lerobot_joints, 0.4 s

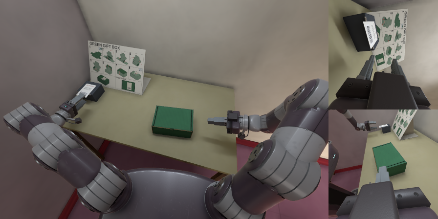R joints 35 24 27 109 -118 -77 19, 386 -178 166, 21 90 -37, 97 -22 0, 0. L joints 61 63 11 76 -81 -78 101, 501 541 115, 96 -26 -10, 1 -32 95, 50. Torso joints 651. Base. Head 6 53. Camera 16 9 719, 60 6 -80, 10 -100 0
{"right_j1.pos": 34.6, "right_j2.pos": 24.4, "right_j3.pos": 26.5, "right_j4.pos": 108.6, "right_j5.pos": -117.6, "right_j6.pos": -76.7, "right_j7.pos": 19.2, "right_grip.pos": 0, "left_j1.pos": 61.1, "left_j2.pos": 63.0, "left_j3.pos": 11.1, "left_j4.pos": 76.3, "left_j5.pos": -80.5, "left_j6.pos": -78.4, "left_j7.pos": 101.0, "left_grip.pos": 53, "t1.pos": 650.7, "forward.pos": 0.0, "left.pos": 0.0, "turn_left.pos": 0.0, "pan.pos": 5.6, "tilt.pos": 52.8}

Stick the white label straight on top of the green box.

{"right_j1.pos": 34.6, "right_j2.pos": 24.4, "right_j3.pos": 26.5, "right_j4.pos": 108.6, "right_j5.pos": -117.6, "right_j6.pos": -76.7, "right_j7.pos": 19.2, "right_grip.pos": 0, "left_j1.pos": 61.9, "left_j2.pos": 66.3, "left_j3.pos": 5.4, "left_j4.pos": 70.2, "left_j5.pos": -86.0, "left_j6.pos": -68.4, "left_j7.pos": 126.3, "left_grip.pos": 53, "t1.pos": 650.7, "forward.pos": 0.0, "left.pos": -0.1, "turn_left.pos": 0.0, "pan.pos": 5.6, "tilt.pos": 52.8}
